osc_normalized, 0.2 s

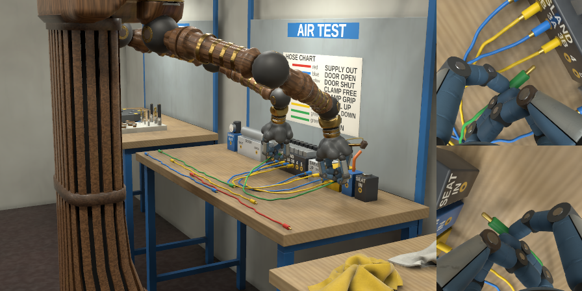R 665 -485 75, 19 -4 -98, -96 21 -20, 0, tips 0 34 114, 11 1 157, 0 -7 139, -12 1 157. L 658 -67 83, 13 31 -94, 97 18 19, 0, tips 0 -35 115, 12 -1 159, 0 6 140, -11 -1 158. Base. Camera -643 -2087 628, 45 87 -20, 89 -46 0

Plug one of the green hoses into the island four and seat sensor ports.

[0.028, -0.006, -0.113, -0.008, 0.002, 0.184, 1.00, 0.000, 0.000, 0.000, 0.000, 0.000, 0.000, 0.000, 0.000, 0.000, 0.000, 0.000, 0.000, 0.038, -0.075, -0.134, 0.031, 0.010, -0.190, 1.00, 0.000, 0.000, 0.000, 0.000, 0.000, 0.000, 0.000, 0.000, 0.000, 0.000, 0.000, 0.000, 0.000, 0.000, 0.000]
